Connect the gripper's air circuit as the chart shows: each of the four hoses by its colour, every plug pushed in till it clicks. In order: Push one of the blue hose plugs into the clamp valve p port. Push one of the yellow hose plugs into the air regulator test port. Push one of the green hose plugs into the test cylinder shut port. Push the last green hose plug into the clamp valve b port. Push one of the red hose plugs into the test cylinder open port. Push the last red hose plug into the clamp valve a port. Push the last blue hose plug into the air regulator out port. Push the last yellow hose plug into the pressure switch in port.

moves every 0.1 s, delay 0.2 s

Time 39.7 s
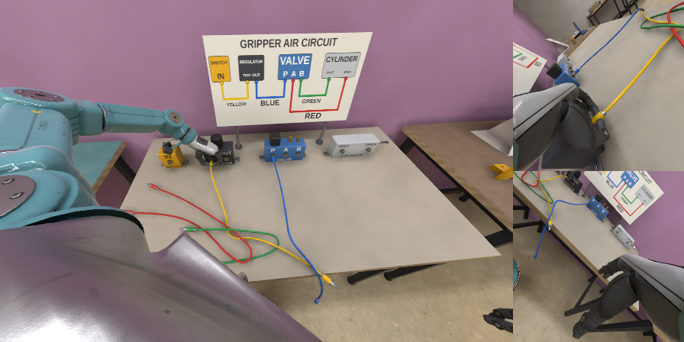C548 R615606239500600500484500599096t515488623i521606624m504606625e605543148 L453627373501600497400501495001t519464605i519442607m507455562e400542323 E534549

L500500500
hold
hold
hold
Lt502485492i502514491
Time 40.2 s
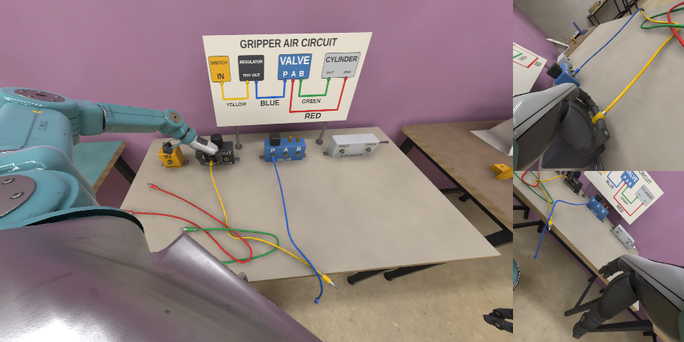C548 R615606239500600500484500599096t515488623i521606624m504606625e605543148 L453627373501600497400501495001t519465605i519442607m507455562e400542323 E534549

Lt501494497i501506497
Lt500501500i500501500
Li500499500
Lt500502500i500499500
Lt500502500i500498500
Lt499504500i499496500
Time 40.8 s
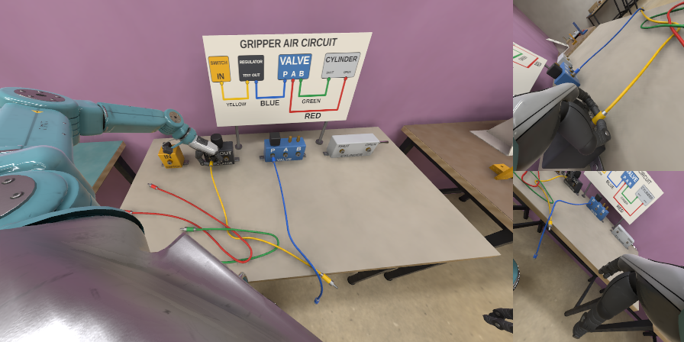C548 R615606239500600500484500599096t515488623i521606624m504606625e605543148 L453627373501600498400501495003t519466606i519441608m507455562e400542323 E534549

Lt499504500i499496499
Lt499502500m500501502
Li499498500m500502507
L500499500m500502507
L501493497m500501507
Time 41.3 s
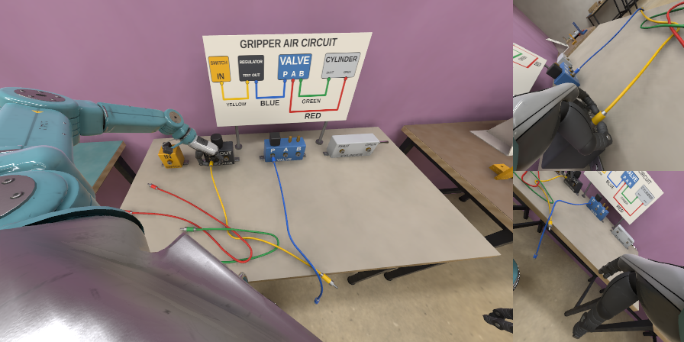C548 R615606239500600500484500599096t515488623i521606624m504606625e605543148 L453627373501600498400500495010t518471606i518436607m507455563e400542323 E534549

L501484492m500500505
L503475483500499500500m500500504
L506469474500497500500
L509470465500494500500
L511474459500492500500
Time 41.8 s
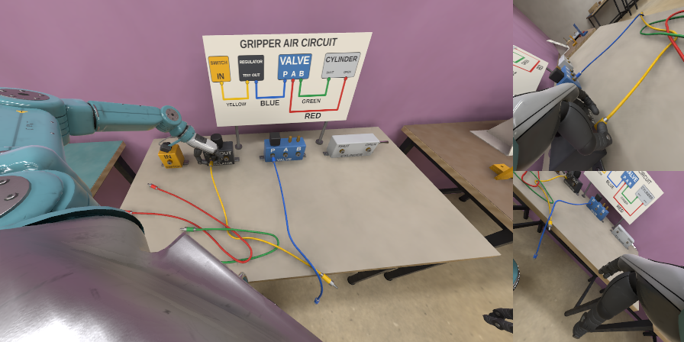C548 R615606239500600500484500599096t515488623i521606624m504606625e605543148 L454619368500600498400500494009t518470606i518435607m507457573e393540316 E534549

L511478457501492500500
L511482458501492500500
L509486465500493500500
L507490476499495500500
L504495487
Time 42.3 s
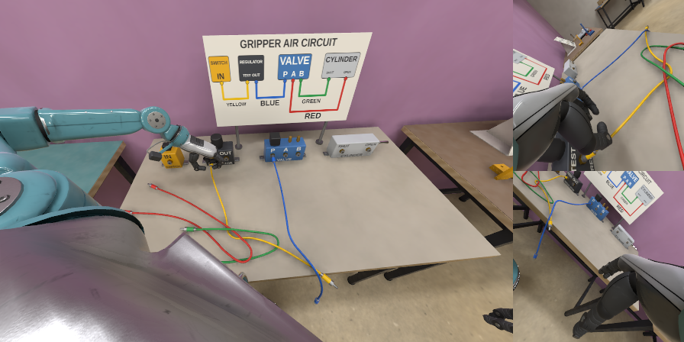C548 R615606239500600500484500599096t515488623i521606624m504606625e605543148 L460607347500600500402500480009t518470606i518435607m507457574e382538301 E534549

hold
L500500499500500500500
hold
hold
B500500501
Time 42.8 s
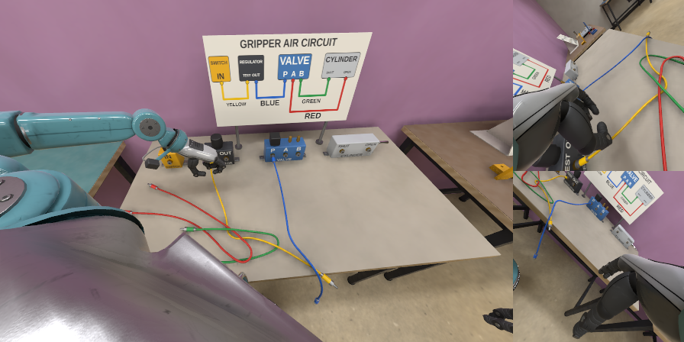C548 R615606239500600500484500599096t515488623i521606624m504606625e605543148 L461605342500600499403500477009t518470606i518435607m507457574e381538299 E534549

B500499506
B500499514
B500498523
B500497531
B501496539
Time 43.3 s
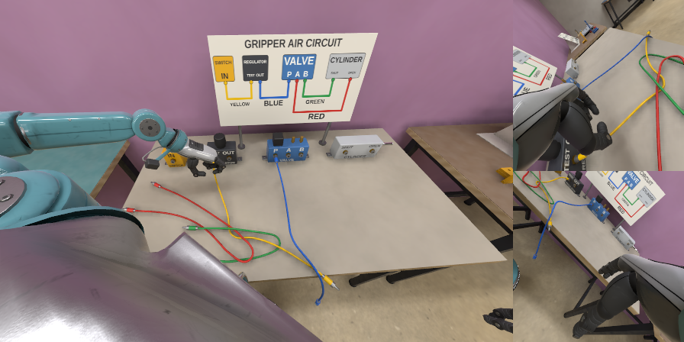C548 R615606239500600500484500599096t515488623i521606624m504606625e605543148 L461605342500600499403500477009t518470606i518435607m507457574e381538299 E534549

B501495547
B501495553
B501495559
L500500500 B501494565
B501493570
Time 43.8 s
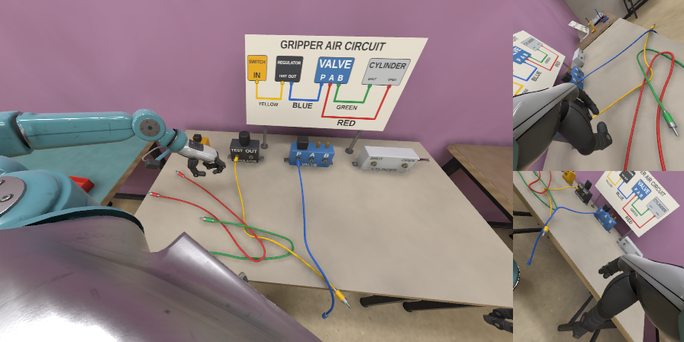C548 R615606239500600500484500599096t515488623i521606624m504606625e605543148 L461605342500600500403500477009t518470606i518435607m507457574e381538299 E534549

B501493574
B501493577
B501493580
B501492582
B501492583
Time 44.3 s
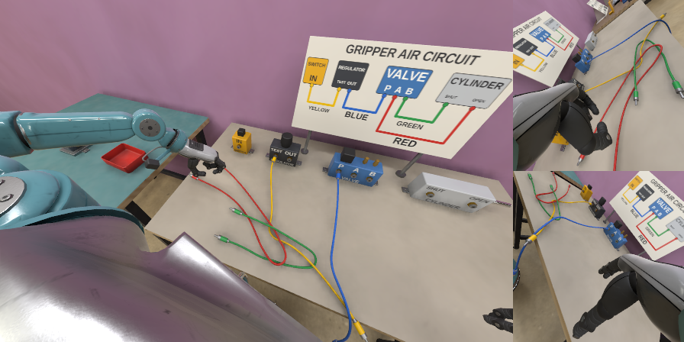C548 R615606239500600500484500599096t515488623i521606624m504606625e605543148 L461605342500600500403500477009t518470606i518435607m507457574e381538299 E534549

B502492582
B502492581
B501492579
B501493577
B501494573
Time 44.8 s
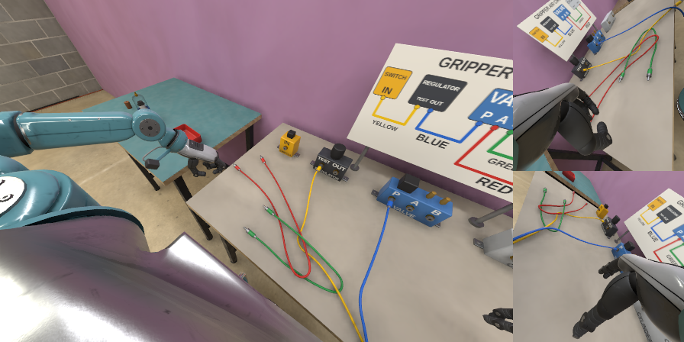C548 R615606239500600500484500599096t515488623i521606624m504606625e605543148 L461605342500600499403500477009t518470606i518435607m507457574e381538299 E534549

B501494568
B501494563
B501494558
B501495551
B501496544
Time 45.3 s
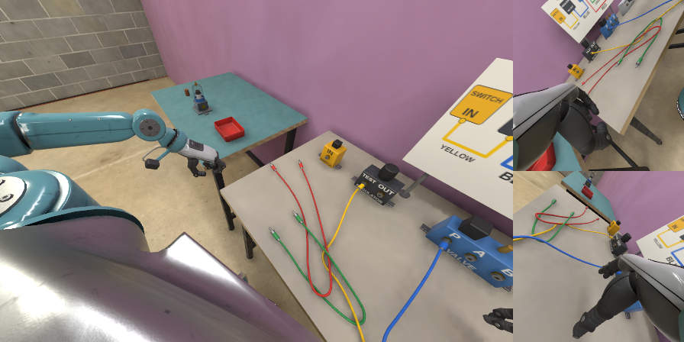C548 R615606239500600500484500599096t515488623i521606624m504606625e605543148 L461605342500600500403500477009t518470606i518435607m507457574e381538299 E534549

B500497536
B500497529
B500498521
B500499512
hold
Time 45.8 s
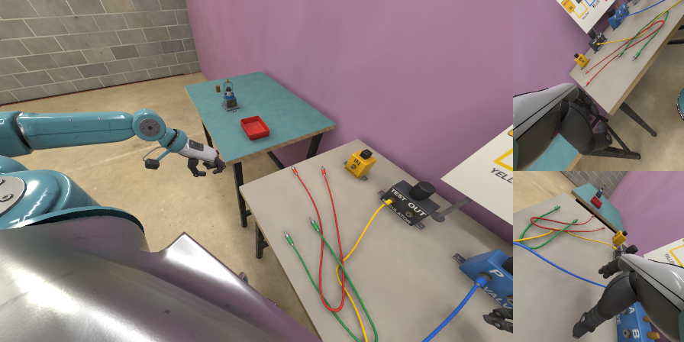C548 R615606239500600500484500599096t515488623i521606624m504606625e605543148 L461605342500600500403500477009t518470606i518435607m507457574e381538299 E534549

hold
hold
hold
hold
E496500
E480500
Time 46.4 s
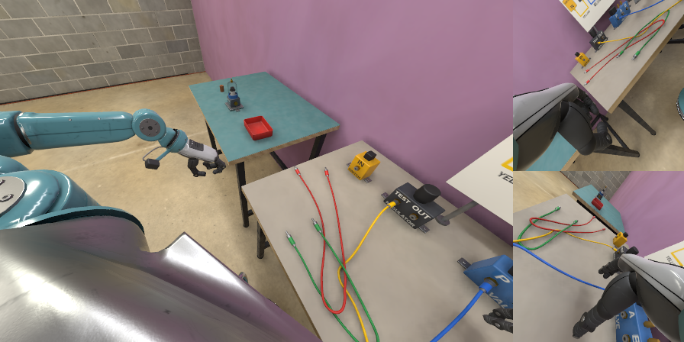C548 R615606239500600500484500599096t515488623i521606624m504606625e605543148 L461605342500600499403500477009t518470606i518435607m507457574e381538299 E534549

E452500
E419500
E388500
E366500
E354500
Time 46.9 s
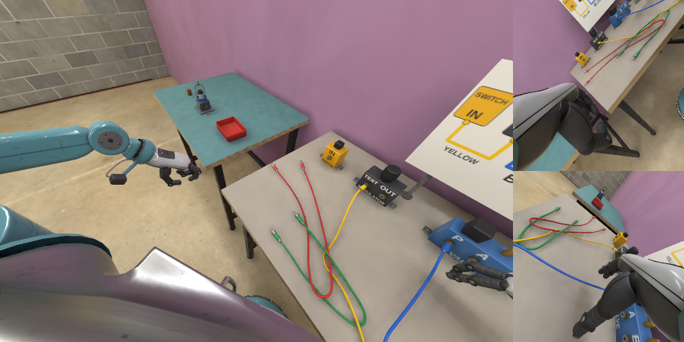C548 R609606272500600500456500590096t515488623i521606624m504606625e625543182 L431605326500600499413500450009t518470606i518435607m507457574e367538262 E517549

E354500
E365500
E387500
E419500
hold
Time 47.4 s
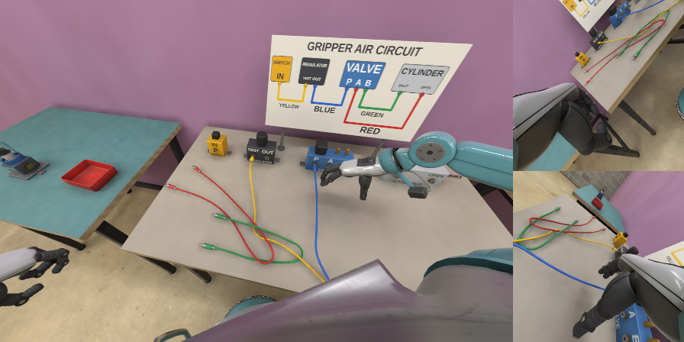C548 R553606336500600500407500536096t515488623i521606624m504606625e626543281 L386605255500600500471500404009t518470606i518435607m507457574e383538164 E474549

hold
hold
hold
hold
hold
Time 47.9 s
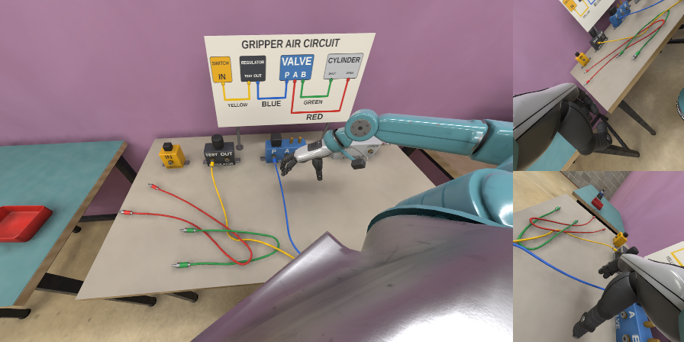C548 R536606343500600500402500521096t515488623i521606624m504606625e617543300 L384605237500600500486500401009t518470606i518435607m507457574e395538147 E465549

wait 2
Ri499500500m500490500
Ri497500500m500466493
Ri495500500m501445471
Ri495500500m502451457
Rm502473462
Rm501492479
Rm500497492
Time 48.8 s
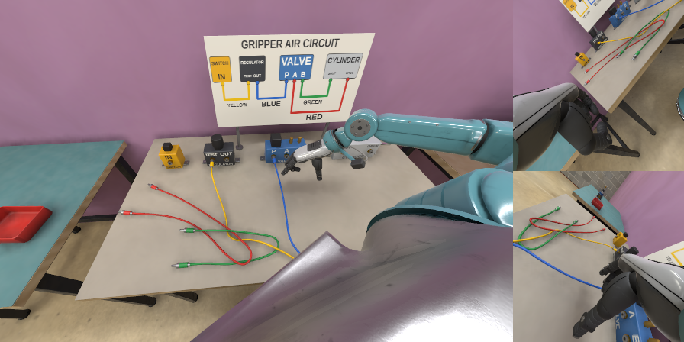C548 R536606343500600500402500521075t515488623i517605624m505552599e617543300 L384605237500600500486500401009t518470606i518435607m507457574e395538147 E465549

Rm500500494
hold
hold
hold
hold
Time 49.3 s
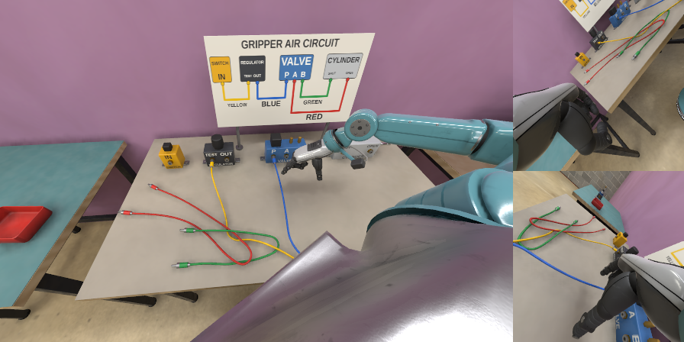C548 R536606343500600500402500521072t515488623i515605624m506544574e617543300 L384605237500600500486500401009t518470606i518435607m507457574e395538147 E465549

R499500500500499500500i500498501
R492501497500496500500t500506502i500489502
R484502494500492500500t500511501i500483499
R473503490500486500500t500511501i500486497
R464505487500481500500t500511499i500490490
R458505485500478500500t500509496i501490484
R457505484500477500500t500511489i501489486
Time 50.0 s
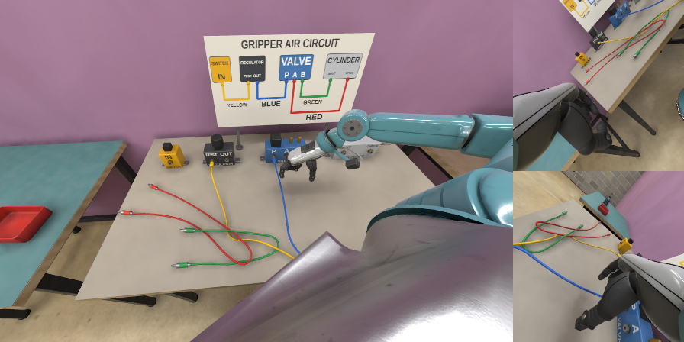C548 R527607340500600500400500506052t515499625i515588623m506544574e611540311 L384605237500600500486500401009t518470606i518435607m507457574e395538147 E465549

R456505484500477500500t500512483i501490492
R456505484500477500500t500510486i501490498e454490540
R456505484500477501500t501511492i501489500e450492536
R457505484500478501500t501510497i500495500
R457505483500478500500t502511499i501496500
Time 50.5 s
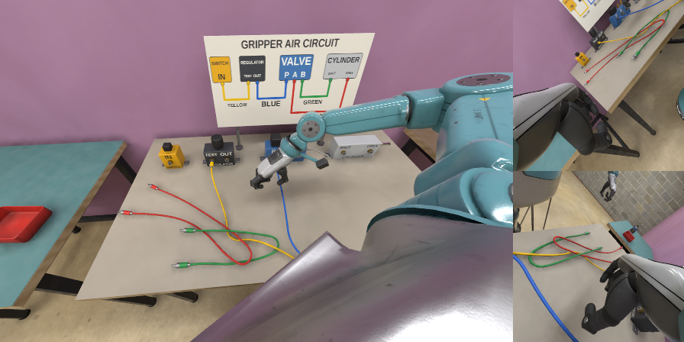C548 R505610332501600500407501464026t516516608i517570607m506544574e588535332 L384605237500600500486500401009t518470606i518435607m507457574e395538147 E465549

R457505483500477500500t500502499i501496498
R457505484500477501500t499496500i500498500
R457505484500477501500t500499500e443507512
R457505484500477500500t501503500e441508507
R457505483500478500500t501504500e440510502
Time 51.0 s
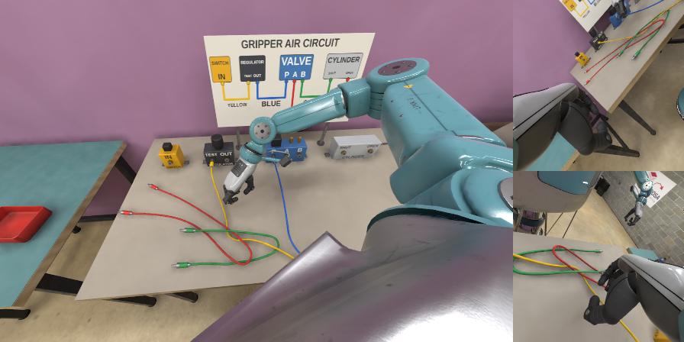C548 R482612323500600500429500430016t516523606i518564607m506544574e559537342 L384605237500600499486500401009t518470606i518435607m507457574e395538147 E465549

R456505483500478500500t500504500i500499500e441512497
R457505484500477500500t500506498i501493497m500500499e440513492
R457506484500477501500t500502500i500501500m500500501e440513487
R457507484500478501500i500502500m500500501e441513481
R459509485501479500500m500500501e442515474
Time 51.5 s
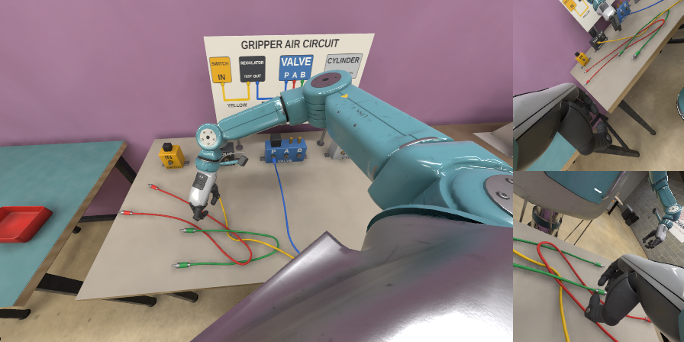C548 R459615314501600500464500407008t517530605i518561606m506544573e528544340 L384605237500600500486500401009t518470606i518435607m507457574e395538147 E465549

R463512486501481500500i500501501e446515470
R474515490500487501500e462513475
R487515495500493501500e479511484
R496509499501497500500
R499503500
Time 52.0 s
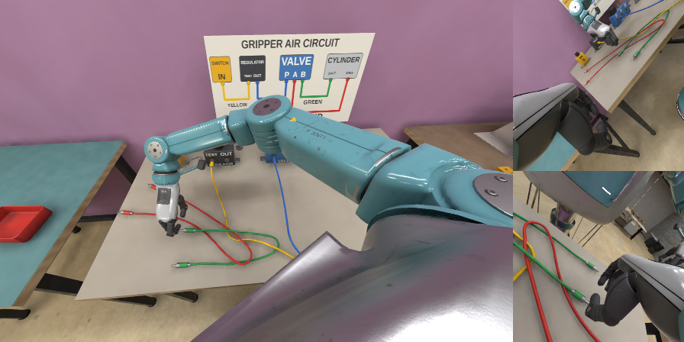C548 R442621307500600499495499400010t517529606i518565608m506544574e505551327 L384605237501600500486500401009t518470606i518435607m507457574e395538147 E465549

hold
hold
hold
hold
hold
R503507500500501500500
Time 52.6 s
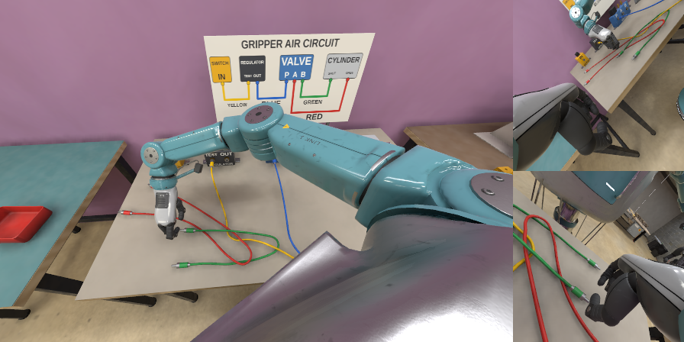C548 R441623307500600500497500400010t517529606i518565608m506544574e504552326 L384605237500600500486500401009t518470606i518435607m507457574e395538147 E465549

R506515499
R508522498500502500500
R508523498500502501500
R506521499
R502517500
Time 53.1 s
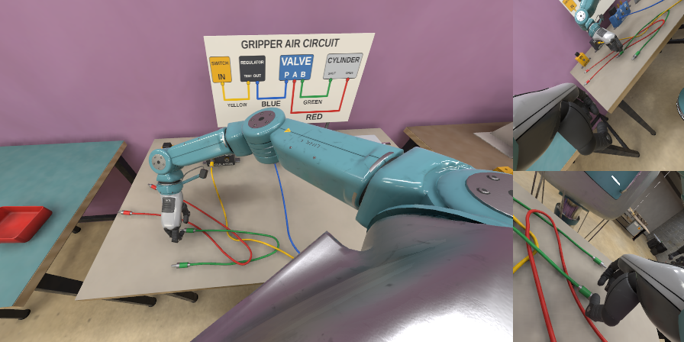C548 R444631306500600500495500400010t517529606i518565608m506544574e506556327 L384605237500600500486500401009t518470606i518435607m507457574e395538147 E465549

R500513500
R500509501
hold
hold
Rt500499502
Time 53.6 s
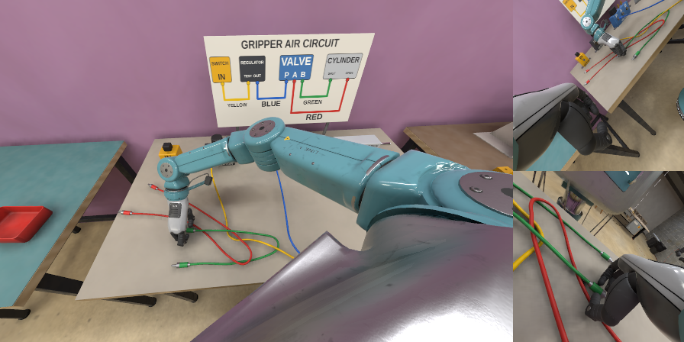C548 R444636307499600500494500400009t518530605i518565608m506544574e506560326 L384605237500600500486500401009t518470606i518435607m507457574e395538147 E465549

hold
hold
hold
Rt500498503
Rt500503502i500496500
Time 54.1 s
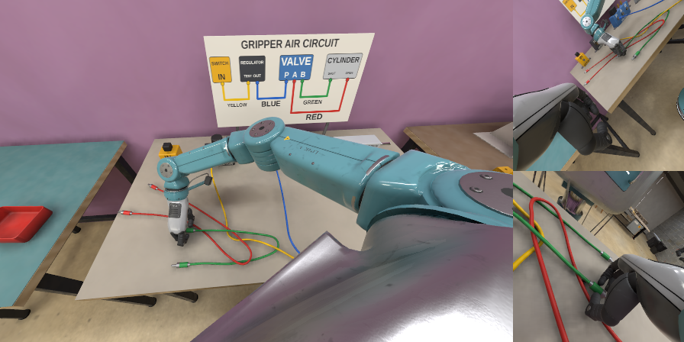C548 R444636307499600501494501400009t518530605i518565608m506544574e506559326 L384605237500600500486500401009t518470606i518435607m507457574e395538147 E465549

Rt499504501i500495500
Ri500495500
Rt500498500i501494499
Ri501494500
Rt500498500i500499499
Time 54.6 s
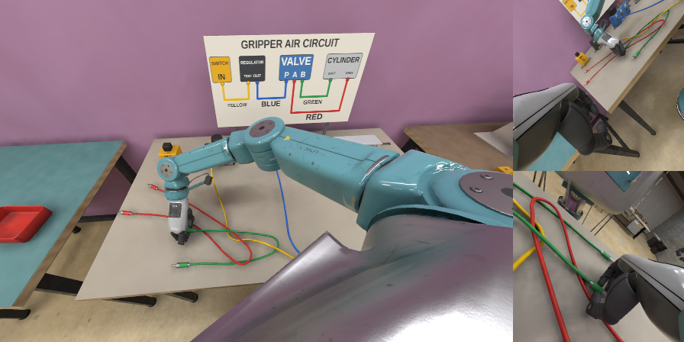C548 R444636307499600501494501400005t518532606i518560608m506544574e506559326 L384605237500600500486500401009t518470606i518435607m507457574e395538147 E465549

Rt500508498i501493496m500500498
Rt502516494i503487491m500500497
Rt502520491i504483489m500500497
Rt502519491m500500497
Ri504483489m500500497
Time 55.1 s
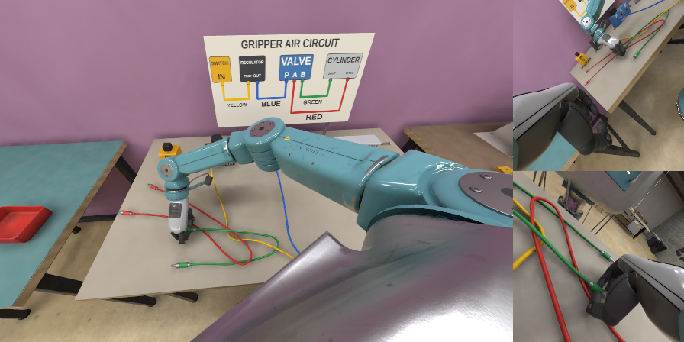C548 R444636307499600501494501400001t518534605i519556607m506544572e506560326 L384605237500600500486500401009t518470606i518435607m507457574e395538147 E465549

Rt502518491m500500497
Rm500500497
Ri504482488m500500497
hold
Rt502518490m500500497
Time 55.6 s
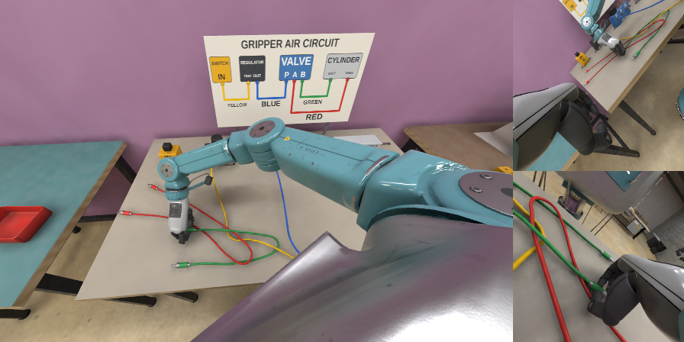C548 R444636307499600501494501400000t518535605i519557607m506544567e506560326 L384605237500600500486500401009t518470606i518435607m507457574e395538147 E465549

hold
R500500498
R500490499m500501498
R501478501499501500500e505484509
R505466509499505500500
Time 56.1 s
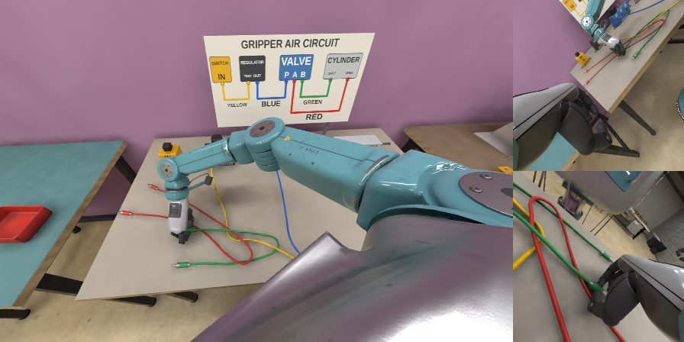C548 R444635307499600500494500400000t517535605i519557608m506544564e507559326 L384605237500600500486500401009t518470606i518435607m507457574e395538147 E465549

R510461517500510500500
R514465525500514499500
R517471529499516499500
R518476531499518500500e534482517
R519479532499518500500e534482515
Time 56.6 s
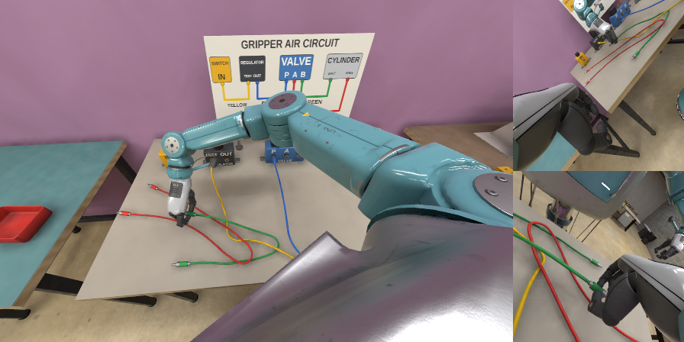C548 R450617316500600500476500403001t517535605i519557608m506545563e519548336 L384605237500600500486500401009t518470606i518435607m507457574e395538147 E465549

R520481531500518499500
R522483530500519499500
R524483529500519500500
R527485527499518500500
R530487525499518500500e540488503
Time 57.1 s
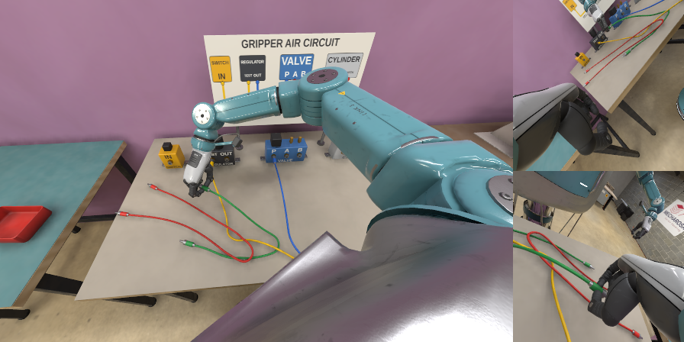C548 R461607332500600500444500417001t517535605i519557608m506545563e538539342 L384605237500600500486500401009t518470606i518435607m507457574e395538147 E465549

R532488524500518500500
R535490522500518499500
R537492520500518499500
R539493519500518500500
R541495517500517500500e544492489
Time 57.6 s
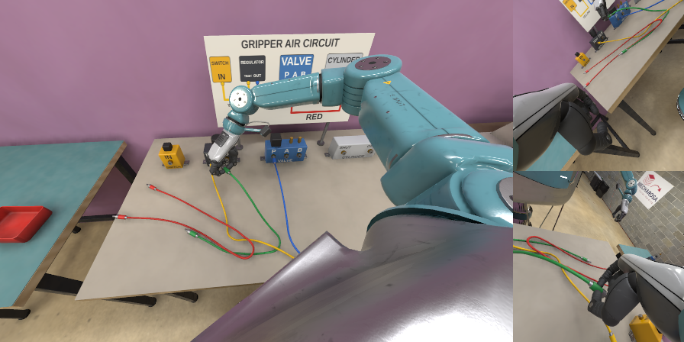C548 R478601345500600500420500440001t517535605i519557608m506545563e561535342 L384605237501600500486500401009t518470606i518435607m507457574e395538147 E465549

R544496515500517499500e546495485
R546497513500517499500e546500482
R548499511499516499500e545502479
R549500510499515500500e544503475
R551501508500514500500e544504471
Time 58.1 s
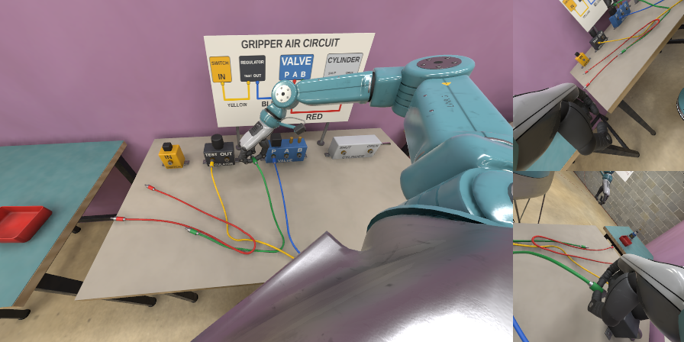C548 R499599352500600500406500465001t517535605i519557608m506545563e580533336 L384605237501600500486500401009t518470606i518435607m507457574e395537147 E465549

R552503506500513499500
R552504504500512499500
R551504503500511499500
R550505501500510500500
R546505501500508500500
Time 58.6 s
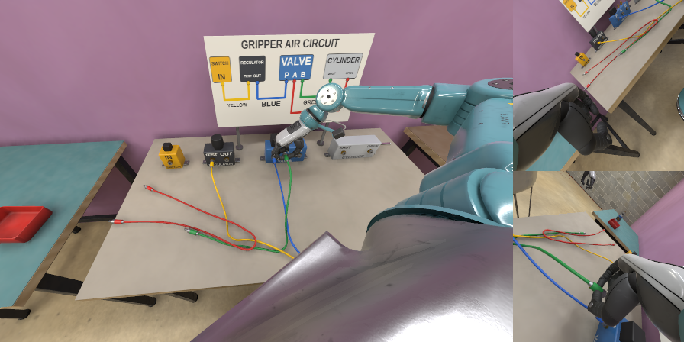C548 R529601356500600499400500490001t517535605i519557608m506545563e606538317 L384605237501600500486500401009t518470606i518435607m507457574e395538147 E465549

R536505500500506499500
R524503500499504499500
R511502500
hold
R500500500
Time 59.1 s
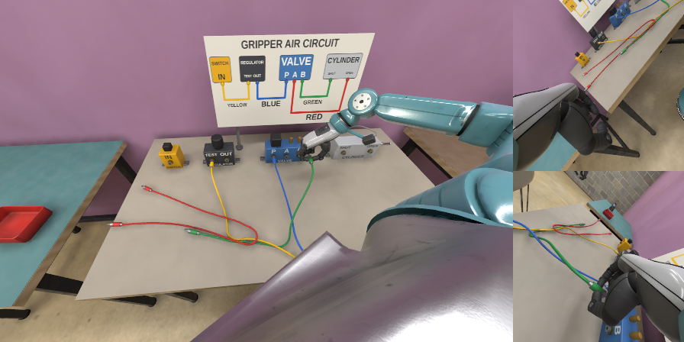C548 R545603356500600499400500501001t517535605i519557608m506545563e614540306 L384605237500600500486500401009t518470606i518435607m507457574e395538147 E465549

hold
hold
hold
hold
hold
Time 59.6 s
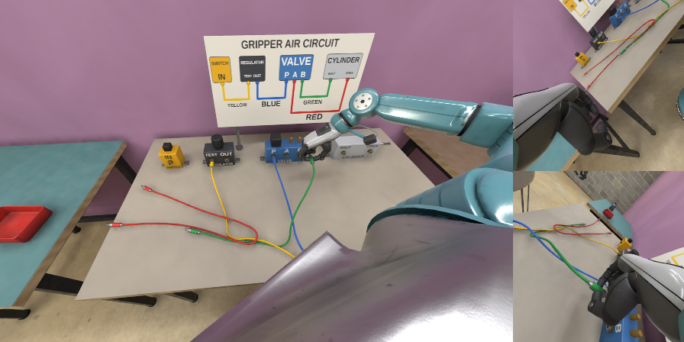C548 R545603356501600499400501500001t517535605i519557608m506545563e614540306 L384605237500600500486500401009t518470606i518435607m507457574e395538147 E465549

hold
hold
hold
hold
hold
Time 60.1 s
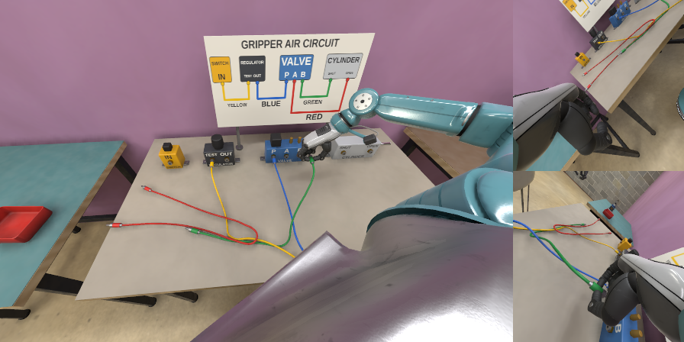C548 R545603356501600499400501500001t517535605i519557608m506545563e614540306 L384605237500600500486500401009t518470606i518435607m507457574e395538147 E465549

hold
hold
hold
hold
hold
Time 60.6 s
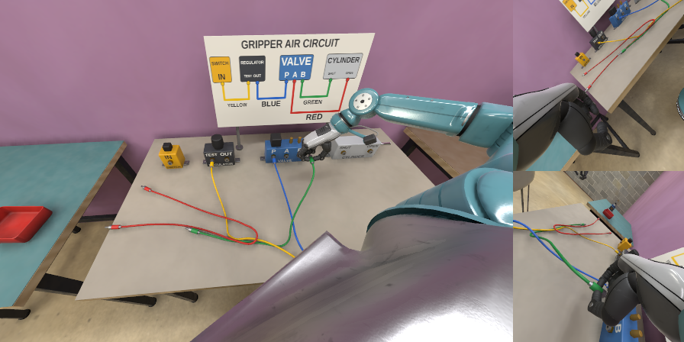C548 R545603356501600499400501500001t517535605i519557608m506545563e614540306 L384605237500600500486500401009t518470606i518435607m507457574e395538147 E465549

hold
hold
hold
B499498500
B495492500
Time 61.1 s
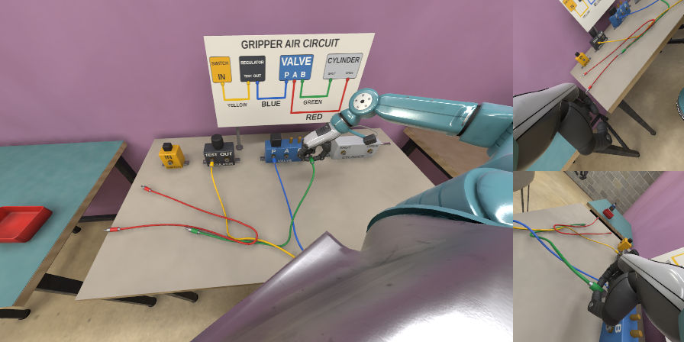C548 R545603356501600499400501500001t517535605i519557608m506545563e614540306 L384605237500600500486500401009t518470606i518435607m507457574e395538147 E465549

B490483500
B485473500
B480464499
B475456499
B471451500
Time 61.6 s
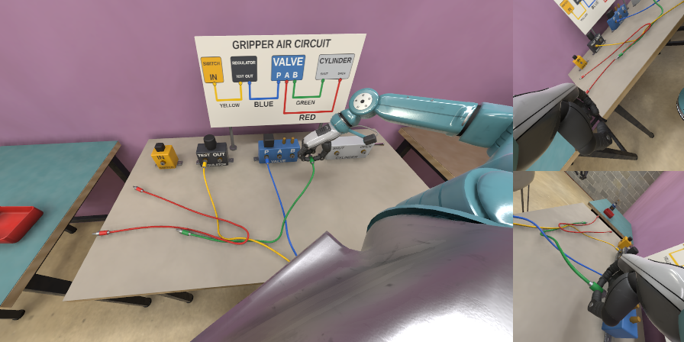C548 R545603356501600499400501500001t517535605i519557608m506545563e614540306 L384605237501600500486500401009t518470606i518435607m507457574e395538147 E465549

B469447500
B468444500
B467442499
B468443499
B469446500
